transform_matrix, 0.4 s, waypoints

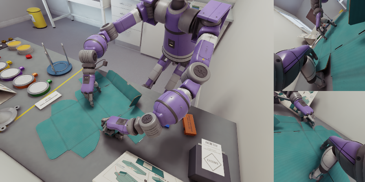R 648 -60 815, -9 15 -99, 83 56 1, 63, tips 18 -8 123, 16 96 126, 6 44 74, -10 40 66. L 716 149 811, 37 -21 -91, -26 91 -32, 31, tips 16 -15 108, 16 -79 109, 6 -44 74, -10 -40 66. Base. Camera 844 378 1378, -53 -42 -74, -68 73 8
right matrix: -0.552 0.829 -0.086 0.648 0.816 0.559 0.147 -0.060 0.170 0.011 -0.985 0.815; gripper: 0.063; thumb: 0.018 -0.008 0.123; index: 0.016 0.096 0.126; middle: 0.006 0.044 0.074; ring: -0.010 0.040 0.066
left matrix: -0.890 -0.264 0.371 0.716 -0.357 0.911 -0.206 0.149 -0.284 -0.316 -0.905 0.811; gripper: 0.031; thumb: 0.016 -0.015 0.108; index: 0.016 -0.079 0.109; middle: 0.006 -0.044 0.074; ring: -0.010 -0.040 0.066
base: 0.000 0.000 0.000

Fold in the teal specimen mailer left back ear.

right matrix: -0.550 0.830 -0.095 0.644 0.817 0.558 0.144 -0.060 0.172 0.002 -0.985 0.802; gripper: 0.062; thumb: 0.019 -0.007 0.123; index: 0.017 0.096 0.126
left matrix: -0.892 -0.266 0.364 0.716 -0.356 0.912 -0.206 0.119 -0.277 -0.313 -0.908 0.830; index: 0.015 -0.079 0.109; middle: 0.006 -0.043 0.074; ring: -0.010 -0.041 0.066
